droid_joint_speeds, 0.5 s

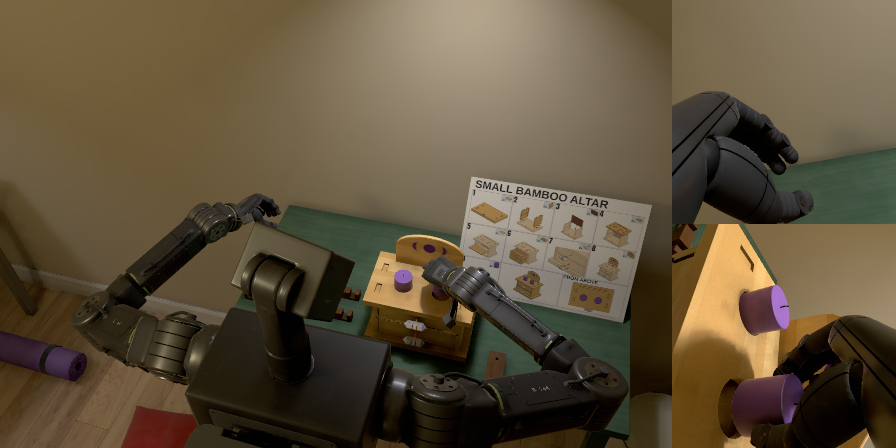R joints 55 56 -70 115 44 -41 -7, 540 -144 194, 50 -9 -86, 40 91 14, 36, tips 12 15 104, 17 62 105, 3 64 105, -10 60 102, -23 59 92. L joints 26 60 -24 109 54 -42 53, 581 271 264, 32 -53 -78, -95 -21 -25, 22, tips 13 -22 105, 18 -56 106, 4 -56 106, -11 -57 102, -23 -59 92. Torso joints 777. Base. Camera -415 -268 1342, 66 25 -70, 30 -95 -6

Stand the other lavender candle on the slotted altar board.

[-0.01, -0.02, -0.02, -0.05, 0.04, 0.00, -0.03, 0.74, 0.000, 0.000, 0.000, 0.000, 0.000, 0.000, 0.000, 0.000, 0.000, 0.000, 0.000, 0.000, 0.000, 0.000, 0.000, 0.00, 0.00, 0.00, 0.00, 0.00, 0.00, 0.00, 0.73, 0.000, 0.000, 0.000, 0.000, 0.000, 0.000, 0.000, 0.000, 0.000, 0.000, 0.000, 0.000, 0.000, 0.000, 0.000, 0.000, 0.000, 0.000, 0.000]
